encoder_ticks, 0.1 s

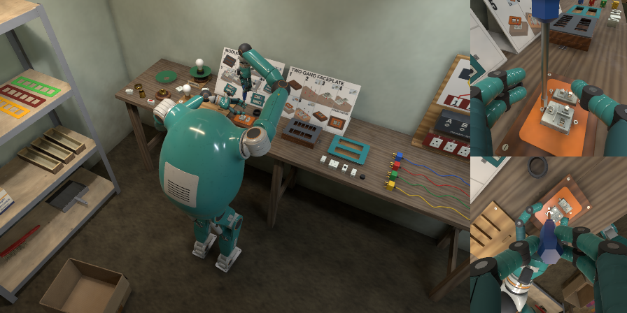R joints 115 23 -63 68 93 -104 -163, 500 65 1060, 2 -1 -100, -59 -81 0, 15, tips 0 -18 145, 12 14 146, -12 15 146. L joints 31 37 -13 113 82 -53 52, 491 67 915, 37 -87 -33, -92 -39 -1, 49, tips 0 34 145, 12 -33 146, -12 -32 146. Torso joints 450. Base. Camera -874 -666 2171, 59 34 -73, 50 -87 0
3352,2308,1334,2821,3105,866,190,15,0,-18,145,12,14,146,-12,15,146,2403,2473,1900,3331,2977,1448,2637,49,0,34,145,12,-33,146,-12,-32,146,450,0,0,2048

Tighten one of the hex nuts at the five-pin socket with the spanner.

3347,2309,1329,2831,3096,870,217,0,0,-6,141,12,7,144,-12,5,142,2403,2473,1900,3331,2976,1448,2637,49,0,34,145,12,-32,146,-12,-32,146,450,0,0,2048
